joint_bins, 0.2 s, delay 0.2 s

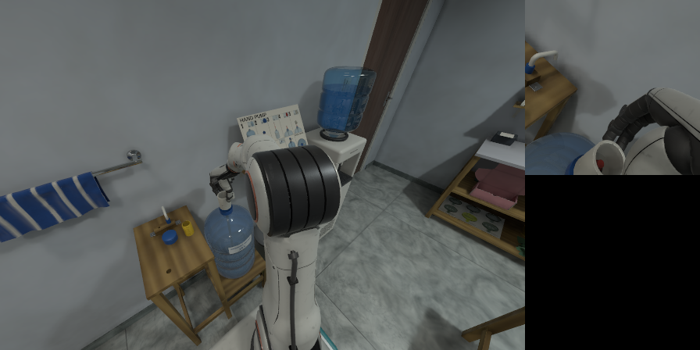R joints 21 5 114 24 37 -64, 607 -117 129, 0 -1 -100, 99 16 0, 49, tips 21 32 176, 34 103 178, 9 102 178, -15 61 79, -31 59 72. Torso joints 396. Base. Camera 11 103 698, 64 -48 -60, -60 -80 0

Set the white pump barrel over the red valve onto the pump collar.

125 126 130 117 119 156 64 128 130 127 128 128 128 128 127 128 128 128 128 128 128 128 128 128 128 128
